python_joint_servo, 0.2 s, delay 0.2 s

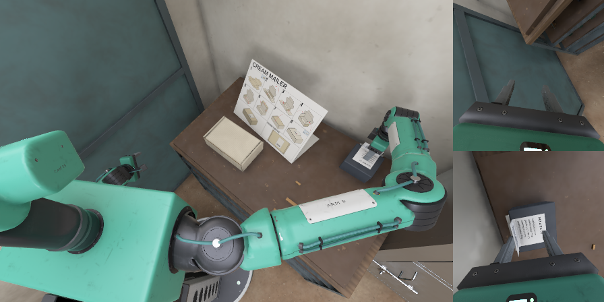R joints 91 71 -122 59 108 -68 106, 522 -732 138, -7 3 -100, -84 54 7, 59. L joints -20 40 -24 139 -12 -74 -33, 393 271 110, 69 12 -71, -70 -14 -70, 59. Torso joints 810. Base. Camera 55 -333 1004, 42 19 -88, 16 -98 -14
right.servo_j([1.592, 1.239, -2.126, 1.023, 1.882, -1.194, 1.855])
right.gripper.move(0.059)
left.servo_j([-0.352, 0.691, -0.423, 2.431, -0.215, -1.297, -0.575])
left.gripper.move(0.059)
torso.move(0.810)
base.move(0.000, 0.000, 0.000)

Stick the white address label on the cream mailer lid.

right.servo_j([1.569, 1.216, -2.109, 0.981, 1.879, -1.144, 1.843])
right.gripper.move(0.021)
left.servo_j([-0.351, 0.690, -0.423, 2.430, -0.214, -1.296, -0.575])
